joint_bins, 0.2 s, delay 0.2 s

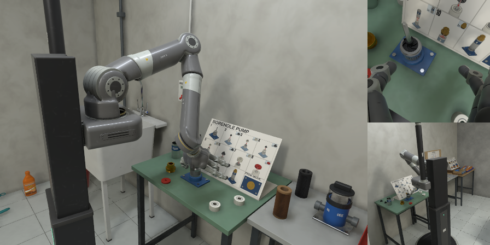R joints -12 66 -34 137 -22 -90 123, 473 -31 111, 55 37 -75, 60 -80 5, 124, tips 0 -76 176, 30 121 161, 0 71 178, -30 121 160. Torso joints 937. Base. Camera -174 -838 659, 53 79 -30, 84 -55 4

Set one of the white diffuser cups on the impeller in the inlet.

152 134 134 130 148 122 136 160 128 131 128 128 128 128 128 122 128 128 128 128 126 128 128 128
